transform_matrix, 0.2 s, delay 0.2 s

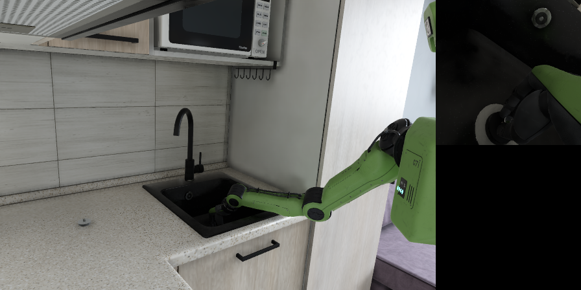R 594 -465 740, 0 0 -100, 67 -74 0, 11, tips 15 31 125, 20 55 126, 4 59 125, -12 51 122. Camera 434 658 1366, 14 -96 -22, -99 -16 5
matrix: 0.740 0.673 0.002 0.594 0.673 -0.740 0.001 -0.465 0.002 0.001 -1.000 0.740; gripper: 0.011; thumb: 0.015 0.031 0.125; index: 0.020 0.055 0.126; middle: 0.004 0.059 0.125; ring: -0.012 0.051 0.122

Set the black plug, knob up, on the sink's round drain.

matrix: 0.740 0.673 0.001 0.593 0.673 -0.740 0.002 -0.466 0.002 -0.001 -1.000 0.739; gripper: 0.014; thumb: 0.015 0.029 0.125; index: 0.020 0.057 0.126; middle: 0.004 0.062 0.125; ring: -0.012 0.054 0.122
